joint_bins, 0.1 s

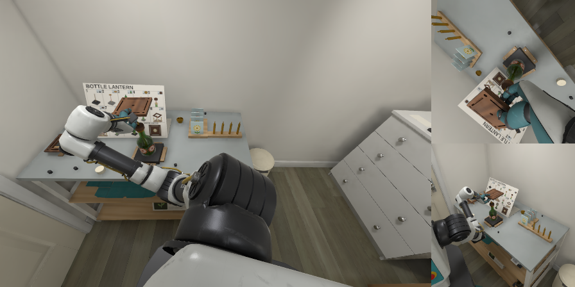R joints 30 19 101 -32 -104 -134, 473 -509 1015, 35 -94 -3, -11 -1 -99, 7, tips 14 39 123, 23 62 124, 6 60 124, -10 43 56, -22 42 50. Torso joints 304. Base. Head -77 46. Camera 43 -82 1404, 11 -68 -73, -97 -23 7

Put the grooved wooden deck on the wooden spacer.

128 127 126 128 129 129 0 128 128 128 128 128 128 128 128 128 128 128 128 128 128 128 128 128 128 128 128 128
